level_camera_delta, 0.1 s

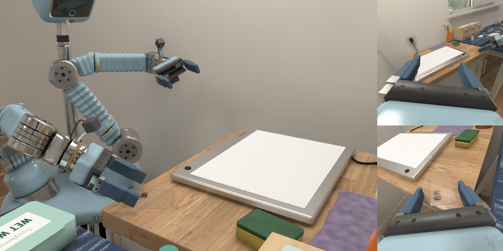R -108 336 630, 88 48 -1, -2 0 -100, 85. L -19 186 1078, 48 7 -87, -82 39 -42, 94. Camera 365, 0 31 95, 100 0 0

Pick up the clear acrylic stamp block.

R500505500 L500500500500500500500
